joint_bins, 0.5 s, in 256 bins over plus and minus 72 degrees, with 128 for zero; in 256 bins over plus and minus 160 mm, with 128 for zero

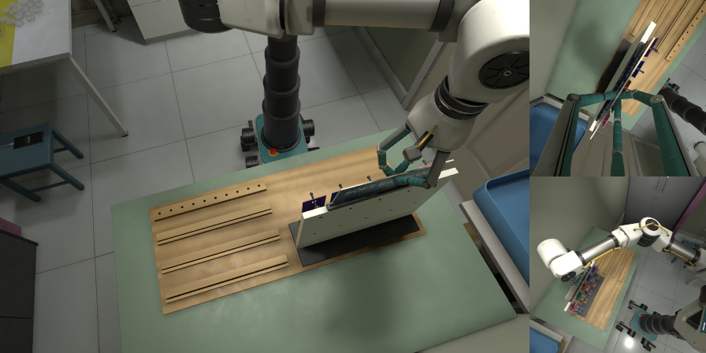R joints 100 0 -88 70 97 -97 -119, 621 110 357, 0 -5 -100, -99 -15 0, 0, tips 0 -8 199, 5 2 199, -5 2 198. Torso joints 456. Base. Camera 851 -149 889, -44 3 -90, 13 99 -4

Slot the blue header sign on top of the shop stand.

128 128 128 127 128 128 127 12 127 128 128 124 131 126 135 132 126 128 128 128 128
